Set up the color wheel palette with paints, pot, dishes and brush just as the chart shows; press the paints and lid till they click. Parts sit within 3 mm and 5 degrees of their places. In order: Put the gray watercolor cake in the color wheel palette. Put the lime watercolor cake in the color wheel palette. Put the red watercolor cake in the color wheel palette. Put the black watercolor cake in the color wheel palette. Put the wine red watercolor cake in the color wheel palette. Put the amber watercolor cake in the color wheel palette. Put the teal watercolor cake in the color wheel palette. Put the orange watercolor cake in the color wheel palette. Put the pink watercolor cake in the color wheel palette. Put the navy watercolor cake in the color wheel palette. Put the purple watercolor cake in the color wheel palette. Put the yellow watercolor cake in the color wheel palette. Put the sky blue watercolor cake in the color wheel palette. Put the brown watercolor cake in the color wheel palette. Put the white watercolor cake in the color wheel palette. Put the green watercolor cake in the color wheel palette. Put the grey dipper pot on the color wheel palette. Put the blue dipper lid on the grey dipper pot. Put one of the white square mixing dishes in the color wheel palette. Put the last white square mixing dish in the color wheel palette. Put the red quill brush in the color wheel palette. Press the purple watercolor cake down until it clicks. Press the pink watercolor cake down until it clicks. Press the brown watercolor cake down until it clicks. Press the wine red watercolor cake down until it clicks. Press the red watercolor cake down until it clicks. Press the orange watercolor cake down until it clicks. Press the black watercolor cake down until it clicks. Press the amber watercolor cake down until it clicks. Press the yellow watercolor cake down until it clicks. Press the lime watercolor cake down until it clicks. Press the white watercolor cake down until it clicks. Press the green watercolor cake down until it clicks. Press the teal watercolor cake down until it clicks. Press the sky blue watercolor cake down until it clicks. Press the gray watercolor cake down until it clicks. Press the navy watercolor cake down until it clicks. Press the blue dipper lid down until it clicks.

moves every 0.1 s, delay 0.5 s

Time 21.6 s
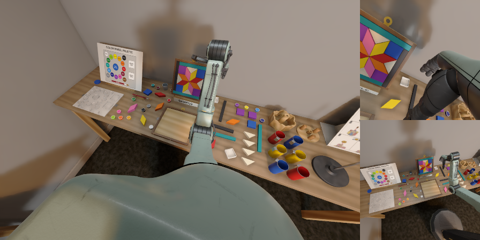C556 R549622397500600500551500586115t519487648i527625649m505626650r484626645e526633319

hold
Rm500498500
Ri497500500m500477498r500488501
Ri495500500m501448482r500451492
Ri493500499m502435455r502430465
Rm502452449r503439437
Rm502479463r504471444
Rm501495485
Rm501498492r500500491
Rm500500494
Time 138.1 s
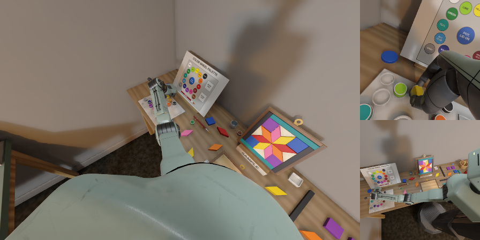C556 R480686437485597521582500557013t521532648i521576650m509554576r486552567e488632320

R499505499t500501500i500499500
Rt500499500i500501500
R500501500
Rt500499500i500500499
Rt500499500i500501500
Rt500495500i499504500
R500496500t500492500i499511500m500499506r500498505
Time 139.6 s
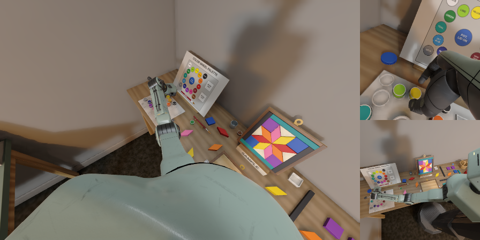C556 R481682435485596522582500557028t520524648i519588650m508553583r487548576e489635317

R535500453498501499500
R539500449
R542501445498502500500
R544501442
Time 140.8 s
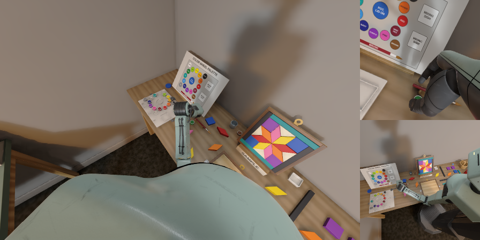C556 R524676377487597520585500553027t520525648i520588650m508552589r487548579e508666271

R534500453498501498500
R532500456
R530501458499501499500
R528501461498501499500
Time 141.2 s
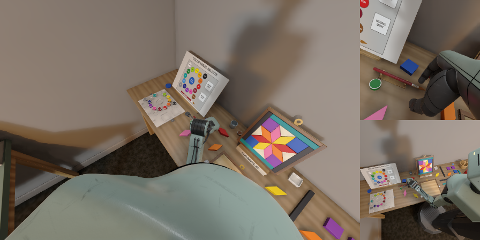C556 R545676347488597519586500551027t520525648i520588650m508552589r487548579e509669246

R526500463
R526501463499501499500
R526500464499501499500
R525500464498501499500
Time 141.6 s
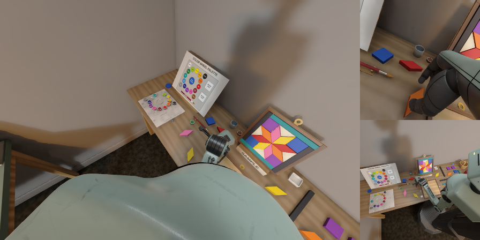C556 R558676329490598518586500550027t520525648i520588650m508552589r487548579e505669238

R524500464
R524501464498501499500
R524501464
R525500464498500499500
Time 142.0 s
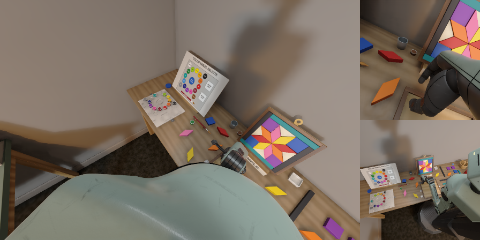C556 R570676312490598517587500550027t520525648i520588650m508552589r487548579e498669235

R526500462
R526500460498500499500
R526500458
R529500455498500499500
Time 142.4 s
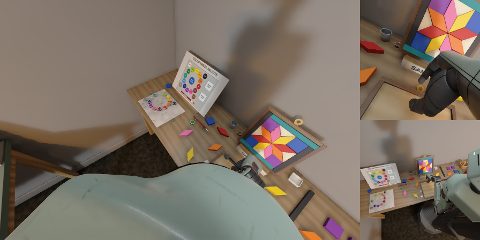C556 R582676293491598516587500549027t520525648i520588650m508552589r487548579e497669240

R531500451497500499500
R534500447497500499500
R538500443497500499500
R542500441496501499500
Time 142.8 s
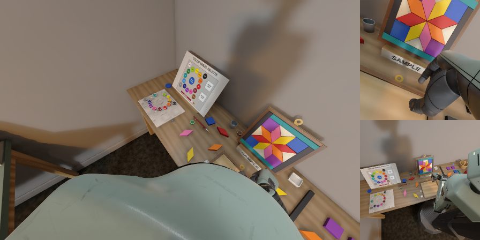C556 R593676276492599514587500549027t520525648i520588650m508552589r487548579e504669243

R546499445496504498500
R551499452495508498500
R558500464495514498500
R565500474496518498500
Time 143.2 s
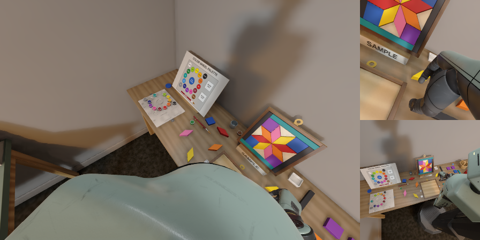C556 R605677257493599513587499550027t520525648i520588650m508552589r487548579e515669242

R568499483496520498500
R569499488496522498500
R569499492496523498500
R568499494497523498500
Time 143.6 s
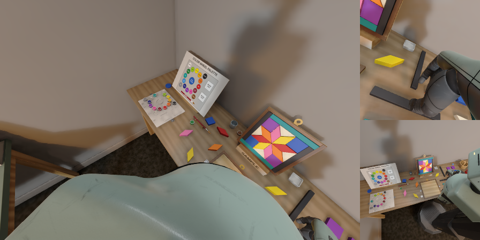C556 R625677232496600508590500544027t520525648i520588650m508552589r487548579e534666234

R563499495497521498500
R558499495497519498500
R551500497498517498500
R544501498498514498500
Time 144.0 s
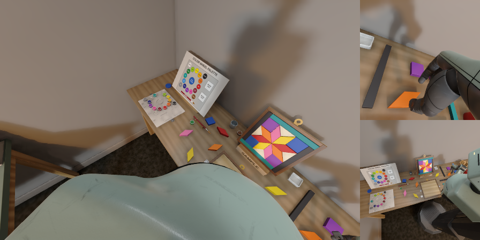C556 R658677221498600504599502512027t520525648i520588650m508552589r487548579e558656231

R540502498498513497500
R536505499498512498500
R530509500499510498500
R526511501499508498500
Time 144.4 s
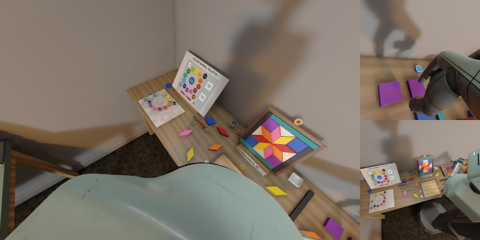C556 R684677217498600502598502482027t520525648i520588650m508552589r487548579e576643232

R517513502499505498500
R508512503499503498500
R502509503
hold
